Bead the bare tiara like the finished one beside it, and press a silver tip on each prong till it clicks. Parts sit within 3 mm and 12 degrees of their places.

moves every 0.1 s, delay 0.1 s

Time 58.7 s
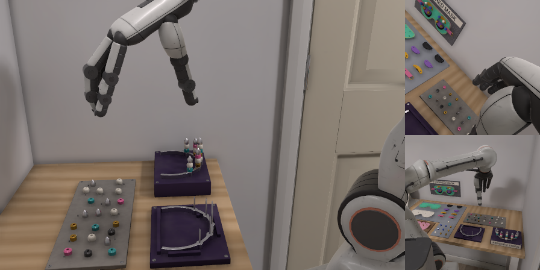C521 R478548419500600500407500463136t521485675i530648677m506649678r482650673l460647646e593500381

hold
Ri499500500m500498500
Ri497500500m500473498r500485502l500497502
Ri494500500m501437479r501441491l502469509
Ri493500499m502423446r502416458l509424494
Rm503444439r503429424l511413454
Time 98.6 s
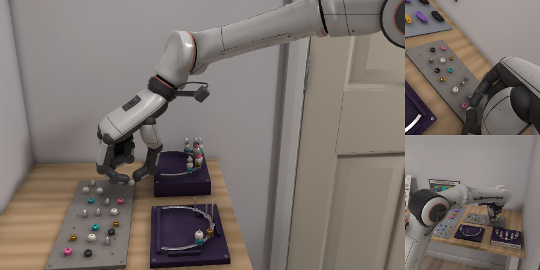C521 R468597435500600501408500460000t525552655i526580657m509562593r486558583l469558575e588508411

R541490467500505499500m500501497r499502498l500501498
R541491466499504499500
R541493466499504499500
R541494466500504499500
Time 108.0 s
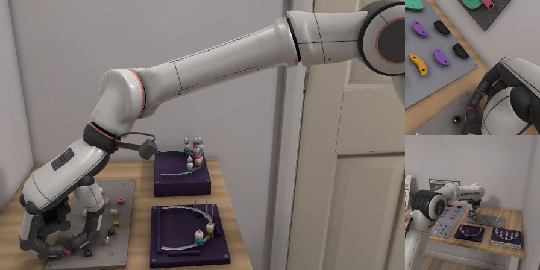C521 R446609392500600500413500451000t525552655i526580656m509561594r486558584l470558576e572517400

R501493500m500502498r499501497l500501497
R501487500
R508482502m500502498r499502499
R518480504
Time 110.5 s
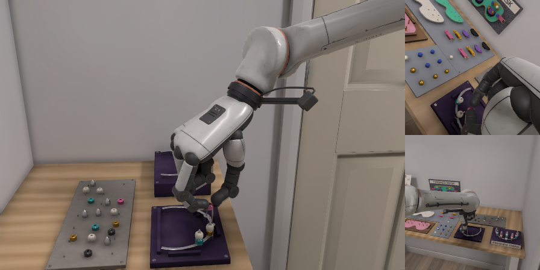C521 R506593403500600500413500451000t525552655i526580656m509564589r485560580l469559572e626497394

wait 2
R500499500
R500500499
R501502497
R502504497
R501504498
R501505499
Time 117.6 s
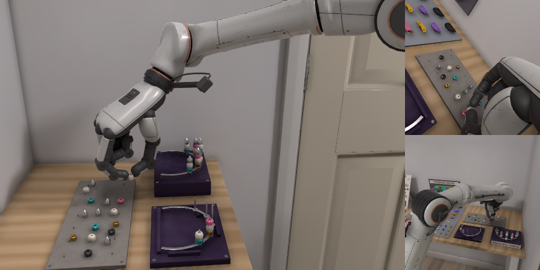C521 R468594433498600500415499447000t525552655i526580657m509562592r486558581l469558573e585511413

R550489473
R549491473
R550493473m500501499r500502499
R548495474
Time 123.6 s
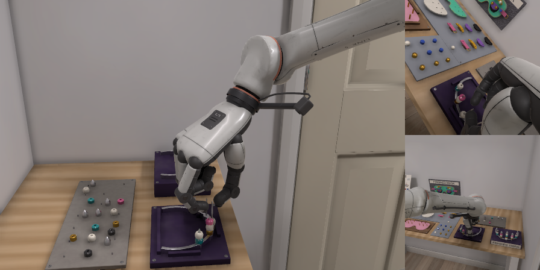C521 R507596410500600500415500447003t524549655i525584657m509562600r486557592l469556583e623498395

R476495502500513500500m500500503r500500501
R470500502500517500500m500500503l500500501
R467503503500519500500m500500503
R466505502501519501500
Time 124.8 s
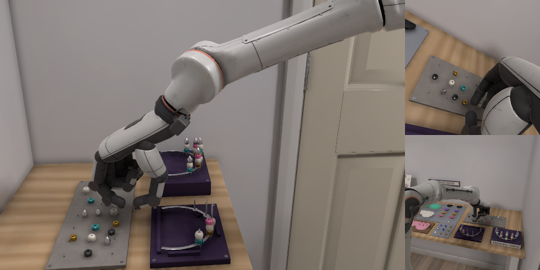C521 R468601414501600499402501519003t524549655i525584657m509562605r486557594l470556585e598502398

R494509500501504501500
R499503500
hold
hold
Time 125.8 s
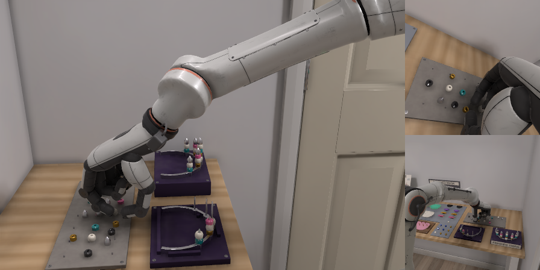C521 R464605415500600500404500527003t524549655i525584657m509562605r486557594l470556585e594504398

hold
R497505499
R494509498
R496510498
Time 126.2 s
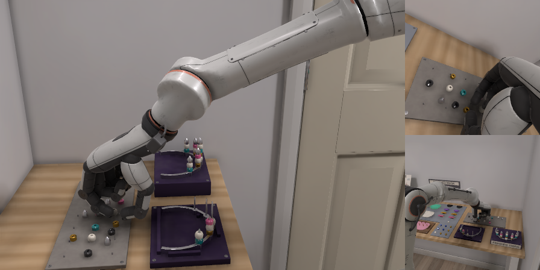C521 R463606414500600500404500527003t524549655i525584657m509562605r486557594l470556585e593504398

R499506499t500503500i500496500
R501503500t500505500i501494500
hold
Rt500504500i501494500
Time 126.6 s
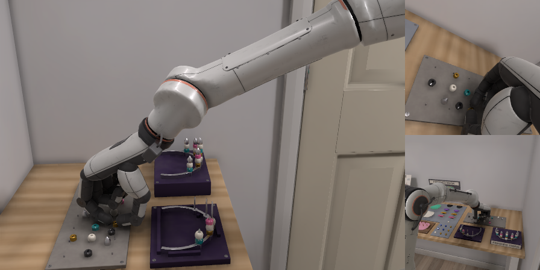C521 R462609414500600500404500526000t524552655i526580657m509562605r486557594l470556585e591505398

R501499500t500503500i500494500
Rt500500499i500497498m500500499r500500499
Rt501503497i501496496m500500496r500501496l501500497
Rt501505496i501494495m500499495r500500496l501501496
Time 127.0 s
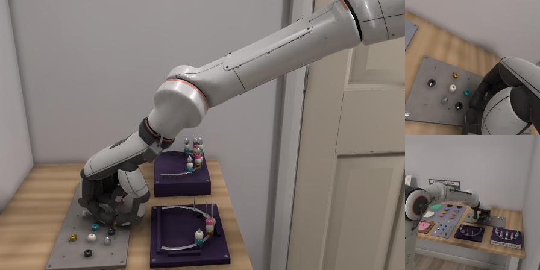C521 R462609414500600500404500527000t524552655i526578658m509562605r486557594l470556585e591505398

Ri501495497m500500495r500500496
R501498500t500505498i501496498m500500495r500500496l501501496
R501493501t500503499i501497499m500500495r500500496
R503486501m500500496r500500496l500501497
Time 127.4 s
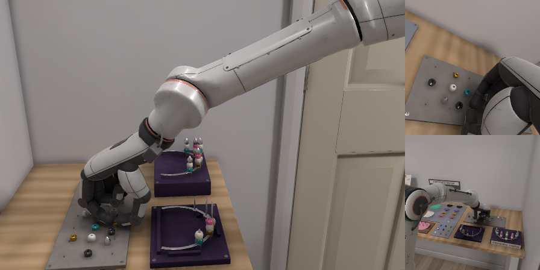C521 R462609414500600500404500527000t525552655i526578657m509562598r486557588l470557579e591505398

R510479500m500501497r499501497l500501497
R518474499
R531473499
R540476498t500504498i500497498r500502499
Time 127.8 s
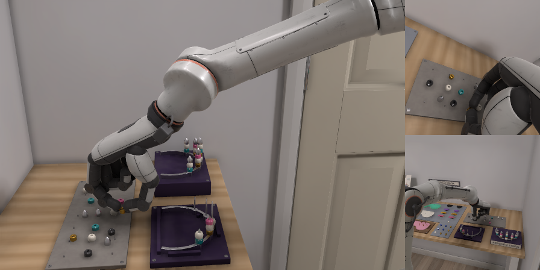C521 R468599414500600500404500527000t525552655i527578657m509563595r486558584l470558576e597503397

R545481498m500500499
R546484498t500505498i500496498m500500498r500502498l500500499
R547487498m500501497r499501497l500501498
R548490498t501506497i501495497m500501497l500501497
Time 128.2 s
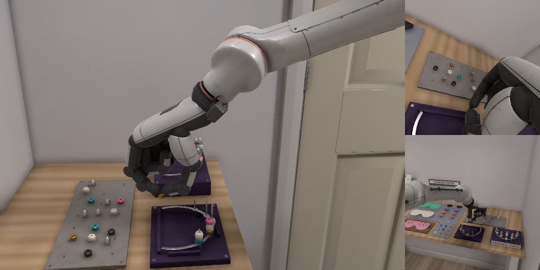C521 R487591413499600501404499527000t524552655i526578657m509563593r486560583l469558575e617498395

R545494498t501507497i501494497m500501497r500501497
R542496498
R529500498
R517504499m500500499
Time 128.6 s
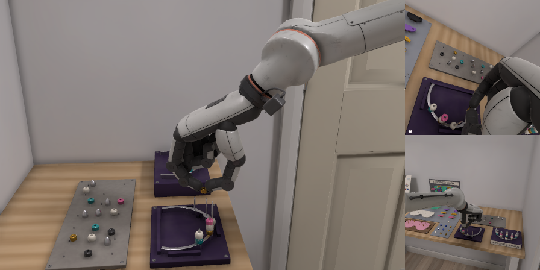C521 R505589412499600500404498527000t524553655i526578657m509564590r486561580l469559573e637498392

R507504500
R502501500500501499500t501504498i501495497
Rt501503499i501497498m500500502r499500501l501500501
Rm500499503r500499502l501499502
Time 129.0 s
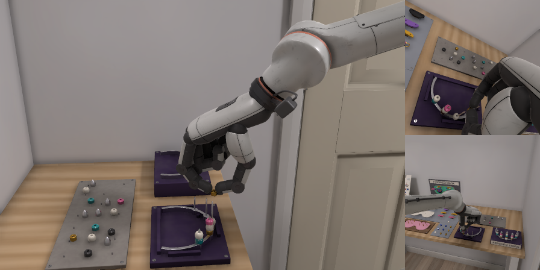C521 R508590411499600501404499527000t524553655i526578657m509564589r486561580l469559573e641499391

Rm500499504r500499503l501499503
Rm500499503
hold
R499500500
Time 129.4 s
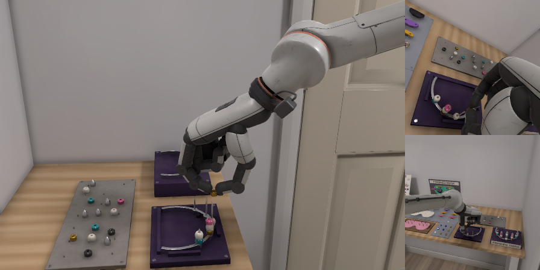C521 R508590411500600500404500527000t524552655i526578657m509563593r486560583l469558576e641499391

Rm500500501r500500501l501499501
hold
hold
R500500500
R499502500
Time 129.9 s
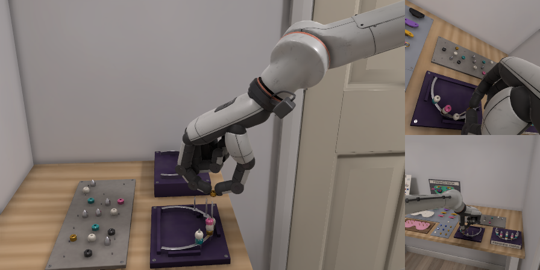C521 R508590411500600501404500527000t524552655i526578657m509563594r486559584l470557576e640499391

R499504500
R499505500
R500505500
R500505500
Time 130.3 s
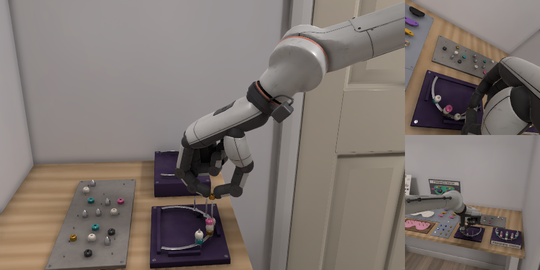C521 R508592411500600500404500527000t524552655i526578657m509563594r486559584l470557576e639498392

R500505500
R501505500
R501505500
R500505500
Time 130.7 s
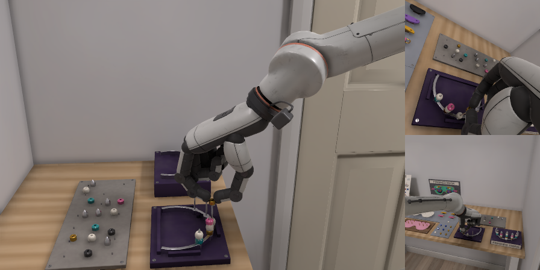C521 R508594411500600500404500527000t525553655i526578657m509563594r486559584l470557576e639498392

R500505500
R500505500
R500506500
R500506500
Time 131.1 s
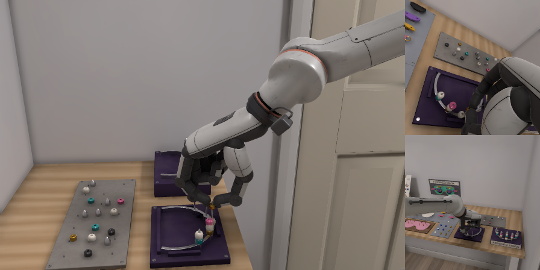C521 R508597411500600500404500527000t524553655i526578657m509563594r486559584l470557576e638498392

R500505500
R500505500
R500505500
R500505500
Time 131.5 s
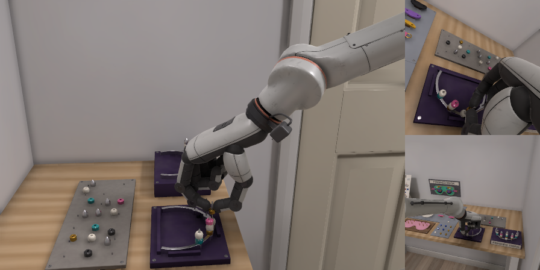C521 R508599411500600500404500528000t525553655i526578657m509563594r486559584l470557576e637498392

R500505500
R500505500
R500504500t500502499i500499500
R500503500t500501500i500500501
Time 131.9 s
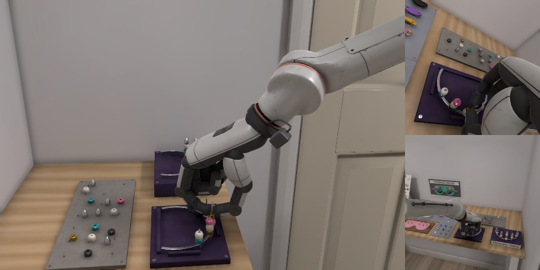C521 R508602411500600500404500527000t524553655i526578657m509563594r486559584l470557576e636498392

Rt500499500i500501500
Rt500498500i500502500
Rt500497500i500503499
Rt500496500i499505500m500500501r500500501l500500501
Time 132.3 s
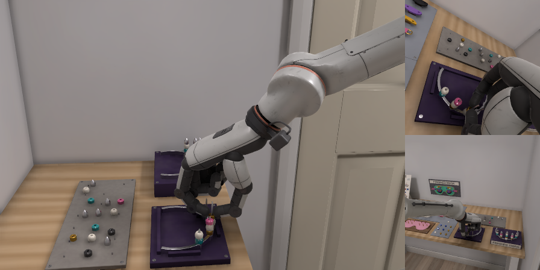C521 R508602411500600500404500528000t524551655i526579657m509563594r486559584l470557576e636498392

Rt500498500m500499506r500499503l500498503
Ri499503500m499499508r499501505l501498504
R500495500m499500507r499501505l501498504
R500488500r500500503
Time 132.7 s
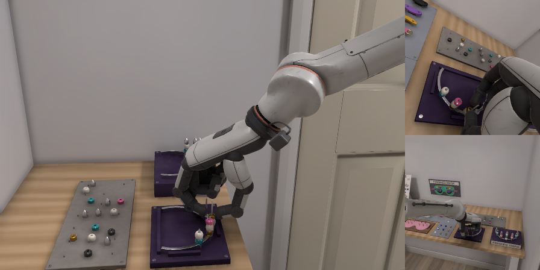C521 R508602411500600500404500528003t524549655i525584657m509561601r486559588l470555580e636498392

R499479500500499500500m500500503r500500502l500500503
R497471500m500500503r500499502
R486472500500496500500r500499502
R470479500500492500500l501501502
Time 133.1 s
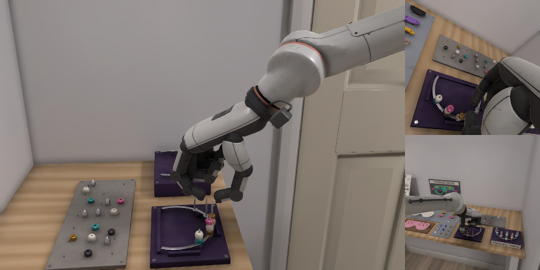C521 R506592411499600501403499526003t524549655i525585657m509561604r486559591l469555583e638498392

R457490500499489499500r500499502
R449497500499487499500
R449504500500487500500r500499501
R448508500500487501500
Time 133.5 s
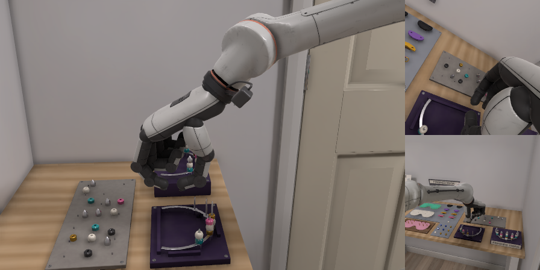C521 R487588411502600500400502509003t524549655i525585657m509561605r486558593l470556585e622498394

R449512500499487502500
R450516500499487502500
R455521500499489502500
R460525500499490502500
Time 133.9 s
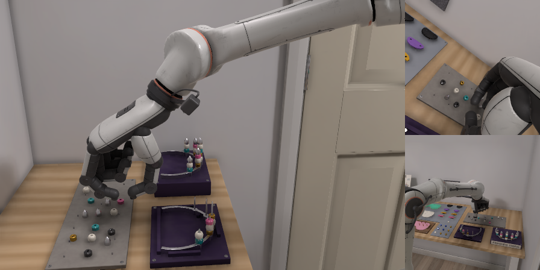C521 R465594411502600500401502489003t524549655i525585657m509561605r486557594l470556585e598503399

R472524501500493502500
R486519501500497502500
R496511500
hold
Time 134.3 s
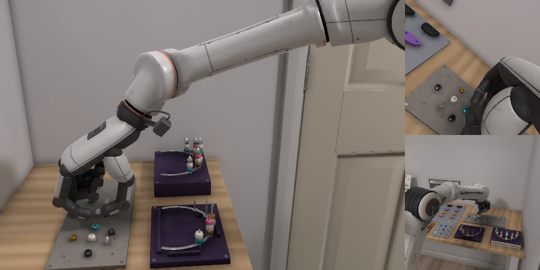C521 R454604412502600500402502480003t524549655i525585657m509561605r486557594l470556585e583510403

hold
R501499500500500501500
hold
hold
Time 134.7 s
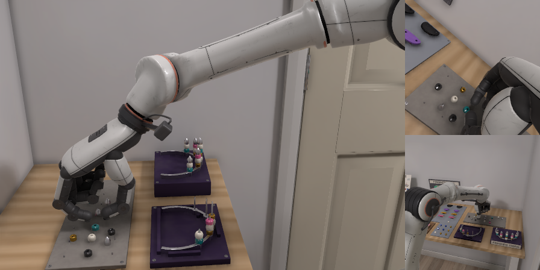C521 R454605412500600500402500480003t524549655i525585657m509561605r486557594l470556585e583510403

R500502499
R497507496
R497509496
R498507498t500501500
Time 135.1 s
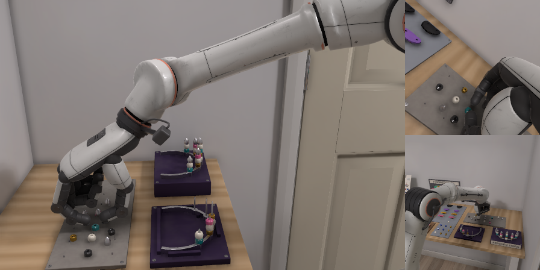C521 R453607411501600500402501480003t524549655i525585657m509561605r486557594l470556585e582510403

R500503500t500505500i500495500
R501502500
Rt500505500i501495500
Rt500504500i501494500
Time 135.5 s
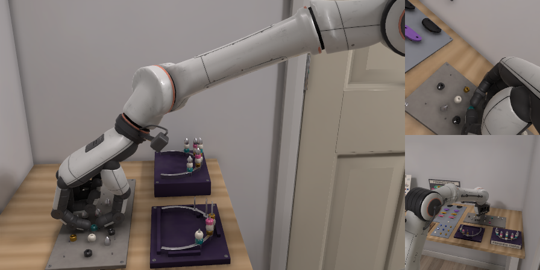C521 R453609411500600500402500480000t524552655i526582657m509561605r486557594l470556585e581511403

Rt500500499i500498499l500500499
Rt501502497i501496497m500500498r500500498l500500497
Rt501505496i501494496m500500495r500500496l501500496
Ri501495497r500500496
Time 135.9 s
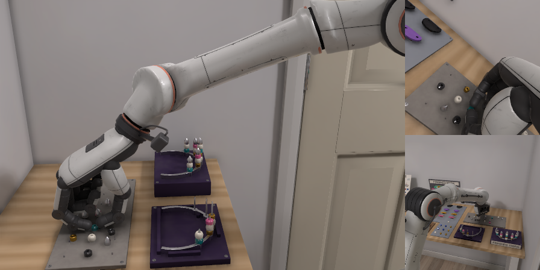C521 R453609411500600500402500480000t524552655i526580657m509562604r486557592l470556583e581511403

Rt501507497i501494497m500500495r500500496l501501496
R502498500m500500496r500500496
Rm500500496r500501496l501501497
Rm500500496r500501496l500501497
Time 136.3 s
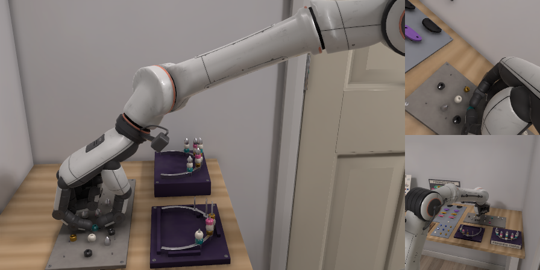C521 R453609411500600500402500480000t524552655i526580657m509562598r486557587l470557579e581511403

Rm500500496r500501496l500501497
Rm500500496r500501496l500501497
R501497500m500500496r499501496l500501497
R501491500
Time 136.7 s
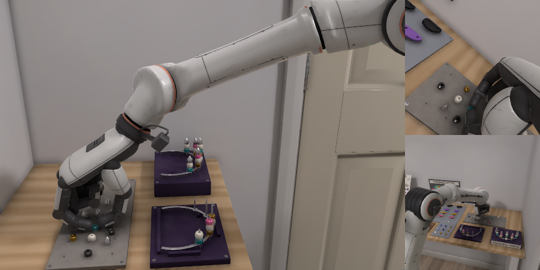C521 R453609411500600500402500480000t524552655i526580657m509562593r486558582l470558575e581511403

R504483501m500502498r499502498l500501498
R514476501
R527472501
R540475501
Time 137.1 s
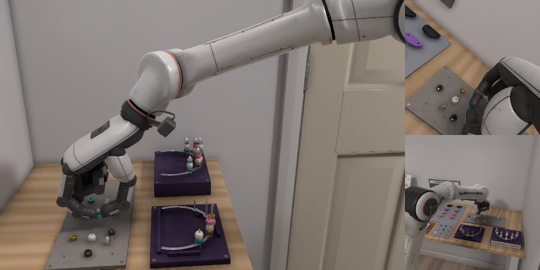C521 R457601411500600500402500480000t524552655i526580657m509564590r485560580l469559573e585509402

R548479501m500500499r500502499
R552483501
R554485501
R553489502
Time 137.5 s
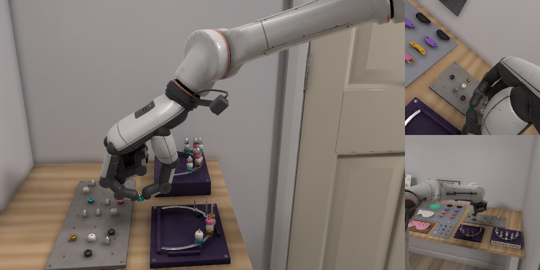C521 R477592411499600500402499480000t524552655i526580657m509564589r486561579l469559572e604501399

R554491502
R552494501
R547496501
R534501501
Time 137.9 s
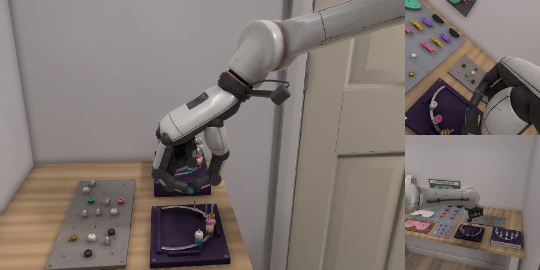C521 R500589412498600500402498480000t524552655i526580657m509564589r486561579l469559572e625498394

R521504501
hold
R502501500500500499500
R500500500
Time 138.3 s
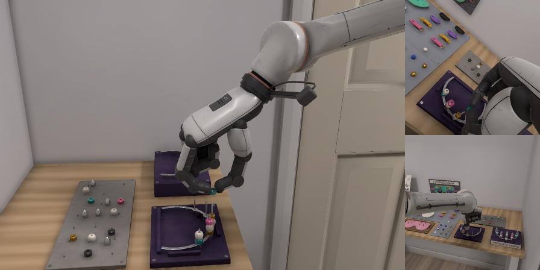C521 R507590412499600500402499480000t524552655i526580657m509564589r486561579l469559572e634498391

hold
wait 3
R500500501
hold
R500500500
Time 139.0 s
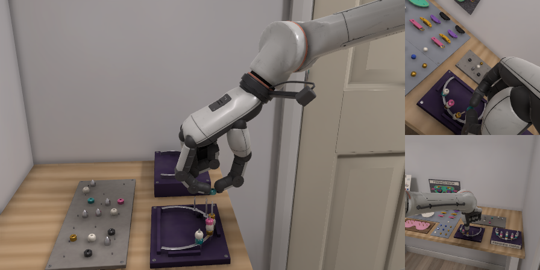C521 R507590412500600500402500480000t524552655i526580657m509564589r486561579l469559572e634498391

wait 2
R500501499
R500502497
R500504497
R500504499
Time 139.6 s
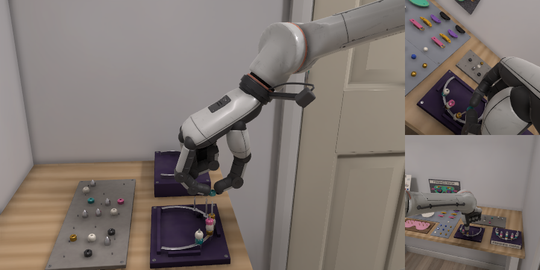C521 R507591411500600500402500480000t524552655i526580657m509564589r486561579l469559572e634498391

R500505500
R500505500
R500505500
R500505500
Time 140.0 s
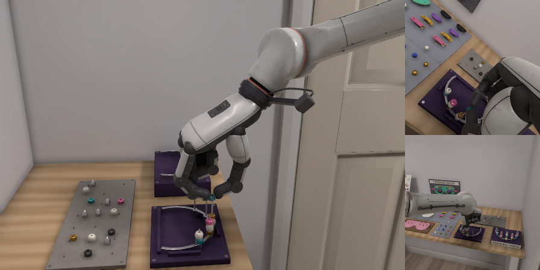C521 R507593411500600500402500480000t524552655i526580657m509564589r486561579l469559572e633498392

R501505500
R500505500
R500505500
R500505500
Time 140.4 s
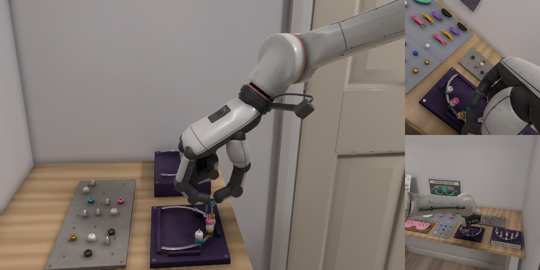C521 R507595411500600500402500480000t524552655i526580657m509564589r486561579l469559572e632498392

R500505500
R500504499
R500504499t502507497i500495498
R500505500
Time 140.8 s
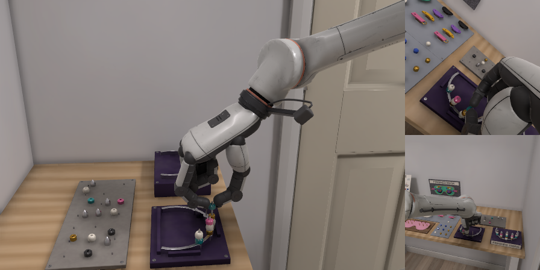C521 R507597411500600500402500480000t524552655i526579657m509564589r486561579l469559572e631498392

R500506500
R500505500
R500503500t501503499i501498499
R500502500t499500500i500501500
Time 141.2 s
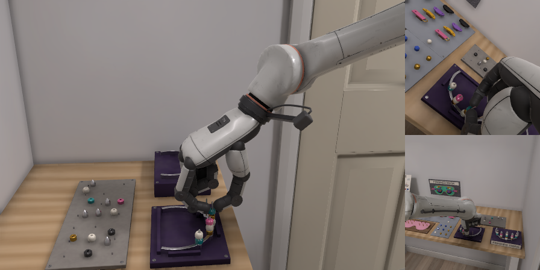C521 R507600411500600500402500480000t525552655i526579657m509564589r486561579l469559572e631498392

Rt500499500
Rt500498500i499502500
Rt500497500i499503500
Rt500497500
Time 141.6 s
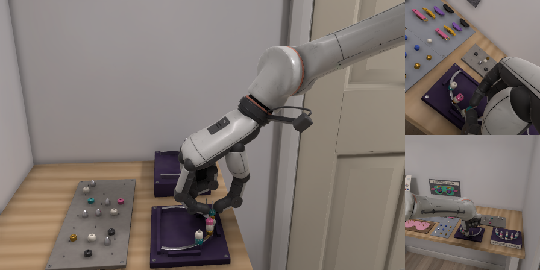C521 R507600411500600500402500480000t525551655i526580657m509564589r486561579l469559572e630498392

Ri500503500m500499503r500499502l500499502
R500495500t500500499m500499508r500496505l501498505
R500487500t500501500m500499508r500497509l501496506
R498482501m500500509r500500506l501498507
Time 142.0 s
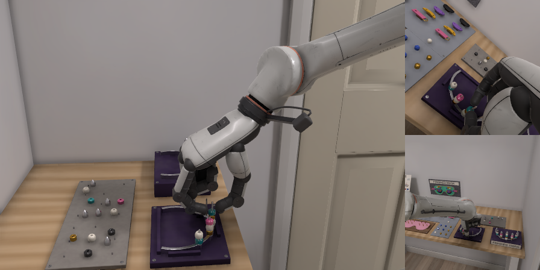C521 R507600411500600500402500480003t525549655i526584657m509563592r486560582l469558574e630498392

R494482503m500500508r500499504
R482486510500501500500m500500507r500500503l500501504
R467493518m500500503r500500503l501500502
R457499523500502499500m500500502r500500503l501500502
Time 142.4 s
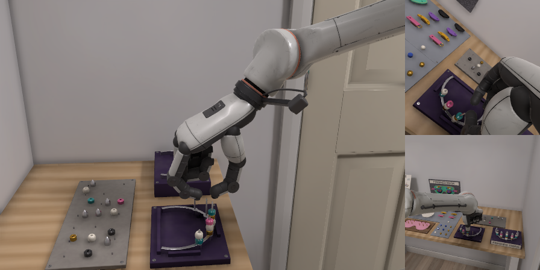C521 R503592413499600500402499481002t525549655i526585657m509562603r486558589l469556581e629498393

R452502525500503500500r500500503l501500502
R451503526500503501500l500499502
R452505526500502501500r500499502
R452506526500502501500
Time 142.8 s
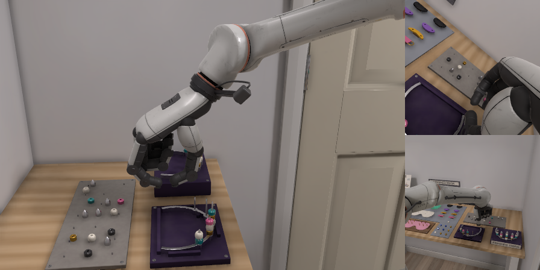C521 R483593424501600500401501484002t525549655i526585657m509562605r486558593l470556584e608500400

R452507526500503502500
R452508526501503502500
R452509526501502502500
R453511525501502502500
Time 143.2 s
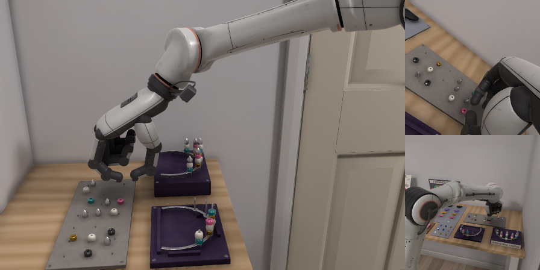C521 R462596435502600499401502487002t525549655i526585657m509562605r486557594l469555585e588508409

R456513523501503502500
R464513518
R478512511
R490507505
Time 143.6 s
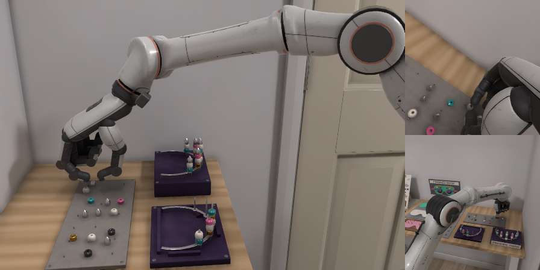C521 R444602445502600499401502490002t525549655i526585657m509562605r486557594l469555585e570522416

R498502501
hold
R501498500
hold
